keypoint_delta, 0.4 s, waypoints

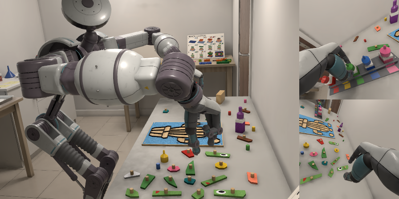R 124 363 733, 0 100 0, 76 0 64, 25, tips 21 26 154, 23 89 155, 9 54 93. L 228 459 1607, 0 100 1, -99 0 11, 9, tips 21 -38 153, 25 -80 155, 9 -54 88. Base. Camera 557, -2 29 96, 100 8 0

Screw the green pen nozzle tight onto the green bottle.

R500501499t500500500i501500500m500500500 L501502501513500509484501488t503471490i503529489m500500494 B500500500
